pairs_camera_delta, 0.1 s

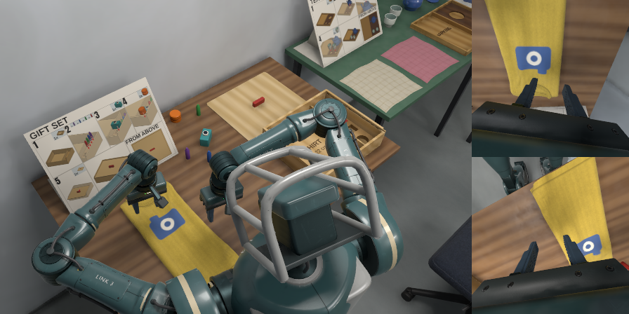R -46 164 1213, -8 68 73, -88 30 -37, 51. L -261 143 1230, -12 60 79, -89 30 -36, 50. Base. Camera 1172, 1 -64 -76

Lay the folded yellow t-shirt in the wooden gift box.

R: position x=-5 y=-3 z=+4 rotation rx=-1.0 ry=+4.9 rz=+5.0 | L: position x=-7 y=+11 z=-8 rotation rx=+0.0 ry=+5.3 rz=+4.7
